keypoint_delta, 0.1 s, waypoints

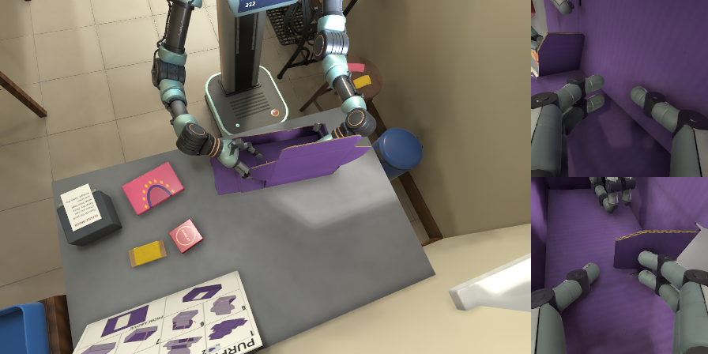R 70 861 345, 86 50 -9, -2 -15 -99, 42, tips 0 -31 145, 12 28 147, -12 29 147. L 211 865 349, -64 70 -33, 63 72 30, 28, tips 0 21 144, 12 -24 146, -12 -24 146. Base. Camera 895, 10 94 33, 99 -11 0

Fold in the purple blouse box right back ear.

R543496507505498485483512477t500500500i500499499m500500500 L504522502515521511476471491t500533504i500500500m500500500 B500500500
